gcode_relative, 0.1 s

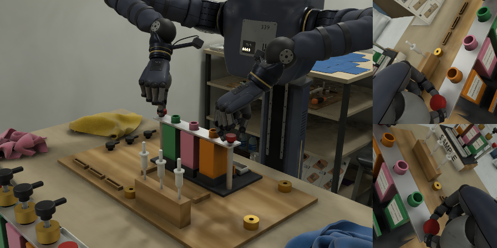R 525 -59 959, 0 1 -100, 89 45 0, 10, tips 13 30 124, 16 64 125, 7 45 63, -11 43 56, -22 42 50. L 566 190 958, 0 0 -100, -71 70 1, 9, tips 15 -30 124, 15 -65 125, 7 -44 63, -10 -42 56, -22 -42 51. Base. Camera 1445 732 1371, -74 -57 -35, -61 79 0

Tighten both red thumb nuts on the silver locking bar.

T1 G91 G1 X-0.4 Y0.4 Z0.1 A0.1 B-0.1 C-9.4 S0.0
T2 G91 G1 X0.0 Y0.0 Z0.0 A-0.3 B-0.2 C-8.2 S0.0
